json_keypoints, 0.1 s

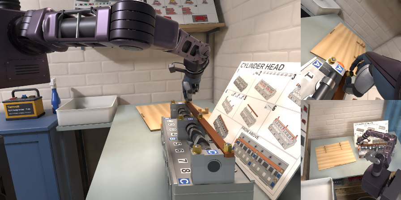R 454 -404 132, 0 0 -100, 76 65 0, 9, tips 15 24 90, 16 54 93, 5 37 59, -8 35 53, -19 34 47. Base. Camera -168 -767 294, 73 65 -21, 65 -76 -5
{"arm": {"points": [454.3, -403.8, 251.9, 443.3, -413.8, 132.0, 465.6, -394.8, 131.9], "thumb": [14.7, 23.9, 90.2], "index": [16.2, 54.4, 92.6], "middle": [5.3, 37.2, 59.2], "ring": [-8.3, 35.0, 52.5], "little": [-18.5, 34.1, 47.5]}, "base": [0.0, 0.0, 0.000]}

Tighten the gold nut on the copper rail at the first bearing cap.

{"arm": {"points": [454.2, -403.7, 252.2, 444.2, -412.9, 132.2, 464.6, -395.4, 132.2], "thumb": [4.4, 25.5, 90.2], "index": [24.9, 51.3, 92.6], "middle": [5.3, 37.2, 58.4], "ring": [-8.3, 35.0, 52.2], "little": [-18.4, 34.2, 47.5]}}
